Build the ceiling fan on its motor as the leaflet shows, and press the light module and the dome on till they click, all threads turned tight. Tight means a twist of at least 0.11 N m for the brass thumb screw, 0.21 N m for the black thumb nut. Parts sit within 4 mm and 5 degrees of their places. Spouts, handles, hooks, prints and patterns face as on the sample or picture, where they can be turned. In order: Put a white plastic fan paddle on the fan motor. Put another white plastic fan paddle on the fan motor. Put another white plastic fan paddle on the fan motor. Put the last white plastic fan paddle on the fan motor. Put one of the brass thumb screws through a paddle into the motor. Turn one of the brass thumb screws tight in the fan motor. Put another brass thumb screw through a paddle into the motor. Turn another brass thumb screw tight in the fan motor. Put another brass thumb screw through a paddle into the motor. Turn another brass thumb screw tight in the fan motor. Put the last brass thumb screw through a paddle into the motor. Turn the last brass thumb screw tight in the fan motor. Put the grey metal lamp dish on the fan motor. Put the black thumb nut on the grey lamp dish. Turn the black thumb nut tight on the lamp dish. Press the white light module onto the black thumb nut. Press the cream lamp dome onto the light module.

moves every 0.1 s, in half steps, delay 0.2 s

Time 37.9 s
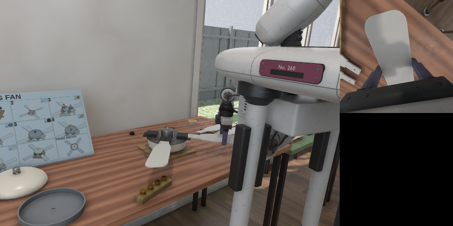C515 R567604530501599514492514401078e649542485

R494500492
R490498496
R486498501
R486500501
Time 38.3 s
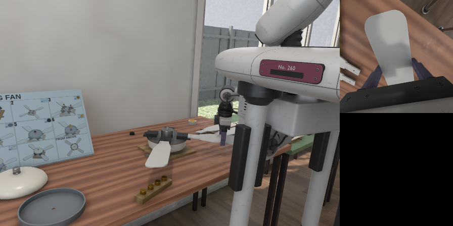C515 R566604529501599514488514402078e648541486

R488500501
R490498500
R488498501
R488500501
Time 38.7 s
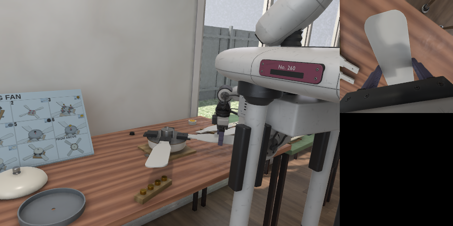C515 R563604529501599514487514402078e646541488

R488500501
R488498501
R488498501
R488500501
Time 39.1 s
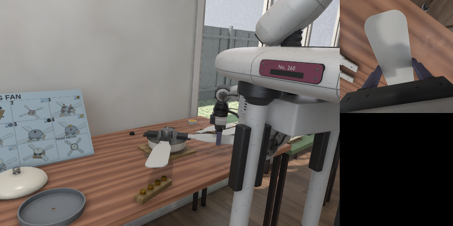C515 R561604529501599514487514402078e644540491

R488500501
R488500501
R488498501
R488498501
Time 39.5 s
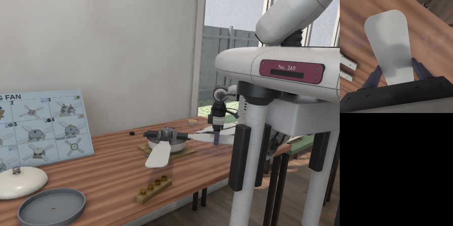C515 R558604530501599514487514402078e643539493

R492500500
hold
hold
hold
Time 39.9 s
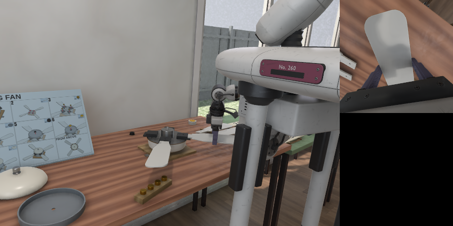C515 R557604530501599514488514402078e641539494

R500500500500500500500
hold
hold
hold
R500500500
hold
hold
hold
R500500500500500500520
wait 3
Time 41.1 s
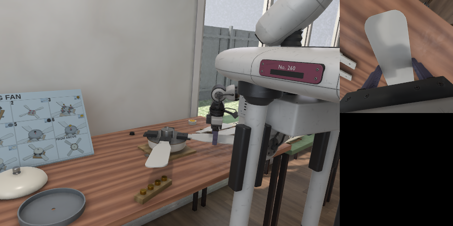C515 R557604530502599514488514402078e641539494

hold
hold
R500496500
R496478500e502512506
